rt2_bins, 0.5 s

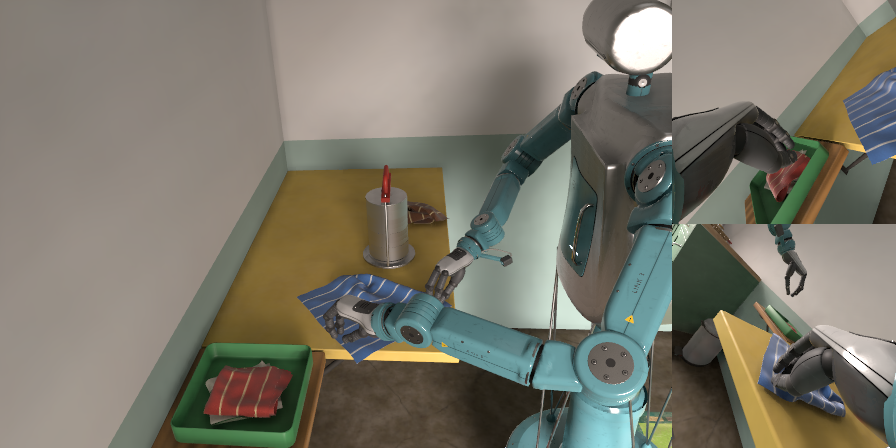R 414 -41 18, 34 33 -88, 64 61 47, 2, tips 15 39 124, 21 56 126, 4 55 125. L 602 252 150, 40 -23 -89, -77 44 -46, 4, tips 15 -38 124, 21 -56 125, 4 -59 125. Base. Camera 438 1082 865, 16 -86 -48, -99 -14 -8

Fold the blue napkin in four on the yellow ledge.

0 111 99 128 128 128 147 229 129 127 129 128 128 128 128 128 128 136 98 113 127 127 109 252 128 127 128 128 129 128 128 130 128 128 128 128
